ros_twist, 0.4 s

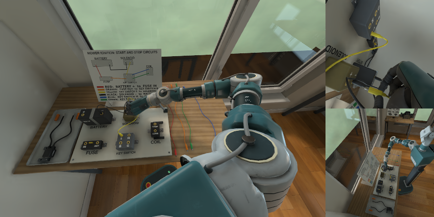R 502 -33 141, 80 45 -40, -49 87 -2, 0, tips 18 35 106, 19 56 108, 7 45 63, -10 43 56, -22 42 51. Base. Head -29 57. Camera 114 -38 645, 47 -26 -84, -48 -88 0

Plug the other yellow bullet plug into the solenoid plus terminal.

twist: {linear: {x: 0.015, y: 0.007, z: -0.010}, angular: {x: 0.04, y: -0.01, z: -0.11}}
gripper: {position: 0.000}
thumb: {thumb_x: 0.000, thumb_y: 0.000, thumb_z: 0.000}
index: {index_x: 0.000, index_y: 0.000, index_z: 0.000}
middle: {middle_x: 0.000, middle_y: 0.000, middle_z: 0.000}
ring: {ring_x: 0.000, ring_y: 0.000, ring_z: 0.000}
little: {little_x: 0.000, little_y: 0.000, little_z: 0.000}
cmd_vel: {linear: {x: 0.000, y: 0.000}, angular: {z: 0.000}}
head: {pan: 0.00, tilt: 0.00}
